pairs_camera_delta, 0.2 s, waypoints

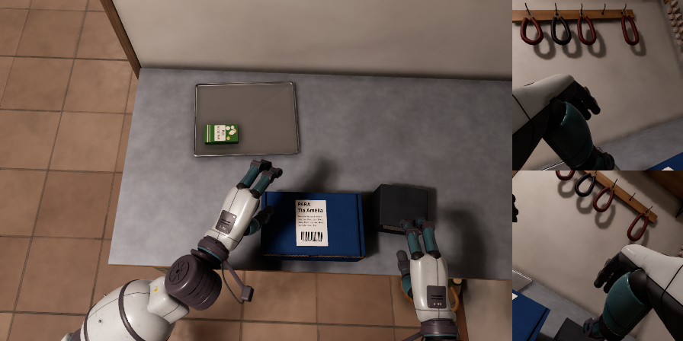R 319 153 847, 1 -45 89, 2 -89 -45, 60, tips 21 18 153, 30 98 154, 6 98 154. L 30 47 871, 54 -31 78, -10 90 42, 75, tips 22 -10 153, 30 -105 154, 6 -106 154. Base. Camera 1044, 1 -35 -94

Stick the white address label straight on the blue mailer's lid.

done
